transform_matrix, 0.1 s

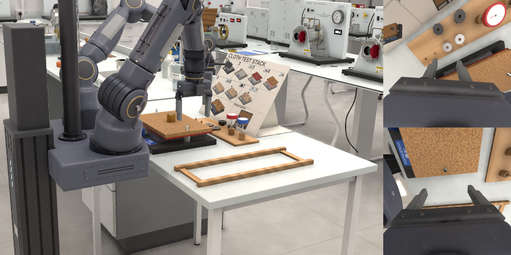R 384 -46 128, 0 0 -100, 100 0 0, 100. L 554 157 120, 0 0 -100, -56 -83 0, 46. Base. Camera -478 -1538 593, 48 83 -28, 87 -49 2
right matrix: 0.000 1.000 0.001 0.384 1.000 0.000 -0.001 -0.046 -0.001 0.001 -1.000 0.128; gripper: 0.100
left matrix: 0.829 -0.560 -0.002 0.554 -0.560 -0.829 -0.004 0.157 0.001 0.004 -1.000 0.120; gripper: 0.046
base: 0.000 0.000 0.000

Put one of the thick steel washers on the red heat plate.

right matrix: 0.000 1.000 0.000 0.384 1.000 0.000 0.001 -0.046 0.001 0.000 -1.000 0.128
left matrix: 0.864 -0.503 0.000 0.566 -0.503 -0.864 0.004 0.149 -0.002 -0.004 -1.000 0.083
